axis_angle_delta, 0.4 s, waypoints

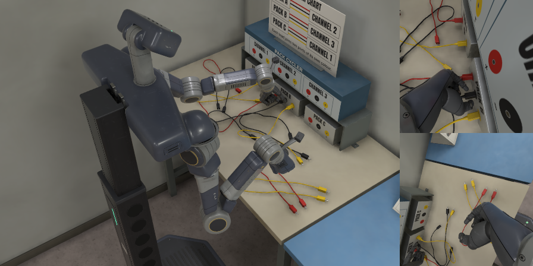R 423 -210 1028, 52 73 -43, 18 -59 -78, 13, tips 16 27 124, 15 67 125, 7 43 74, -10 40 66, -22 39 59. L 698 144 898, 58 -39 -72, 12 -83 54, 14, tips 14 -27 124, 15 -68 126, 7 -44 71, -10 -41 64, -22 -40 57. Base. Camera -383 -1102 2266, 34 64 -69, 85 -52 -6

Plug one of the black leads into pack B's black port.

right position: 0.0 0.0 0.0; gripper: 1.3; thumb: 0.1 0.1 0.0; index: 0.0 0.1 0.0; middle: 0.0 0.0 -0.1; ring: 0.0 0.0 0.0; little: 0.0 0.0 -0.1
left position: -1.9 1.3 2.1; rotation: 0.28 0.03 -0.96 2.7; gripper: 1.4; thumb: 0.0 0.0 0.0; index: 0.0 0.0 0.0; middle: -0.1 0.0 0.3; ring: 0.0 0.0 0.2; little: 0.1 0.1 0.2
base: 0.0 0.0 0.0
